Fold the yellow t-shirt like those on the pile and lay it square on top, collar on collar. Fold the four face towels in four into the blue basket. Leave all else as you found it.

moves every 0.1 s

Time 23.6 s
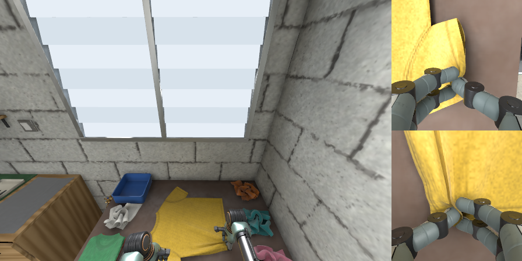C527 R541711335492600504501496600000t500495642i512507644m488505643e549633256 L462704310530595502500502400000t500503641i512494645m488493645e444637230 E500528

R501502495t500492501i500507500m500509501 L500500499
R501500496t500478504i500520502m500521503 L500500499500500499500
R501499496t500474504i500522502m500524503 L500499499500500498500
R500499495t500475503i500518502
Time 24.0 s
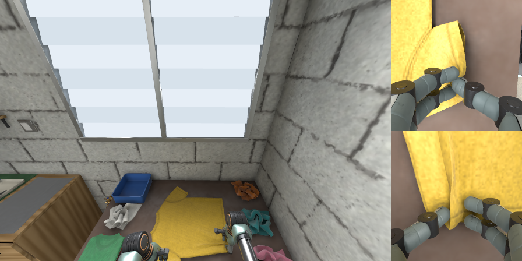C527 R541712334492600504501496600024t500479645i512521646m488520646e549634254 L462704310533595501500501400000t500503641i512494645m488493645e443638230 E500528

R499499495t500486501i500508501m500508501 L500499499500500499500
R499499496t500498500 L500499499499500499500
R500499497t500502500m500499500 L500499499499500498500
R501499496t500509499i500495499m500494499
